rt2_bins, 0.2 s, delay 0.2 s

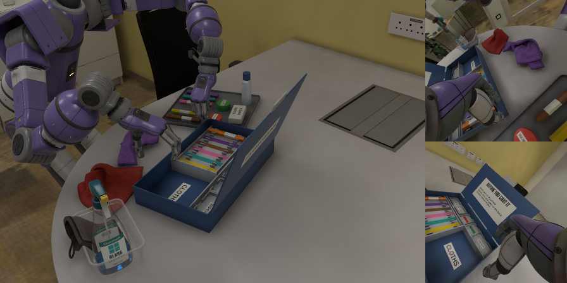R 523 -346 212, 8 2 -100, 96 26 8, 72, tips 15 3 124, 21 90 126, 4 91 125, -13 91 121. L 497 64 96, 7 23 -97, 15 96 24, 21, tips 15 -29 125, 21 -65 126, 4 -65 125, -13 -66 121. Base. Camera 966 -1147 847, -28 78 -56, 95 32 -4

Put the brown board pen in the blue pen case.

0 128 128 128 128 128 128 64 128 128 128 128 128 128 128 128 128 128 128 128 101 143 126 114 134 137 193 128 128 128 128 128 128 128 128 128 128 127 128 128 128 128
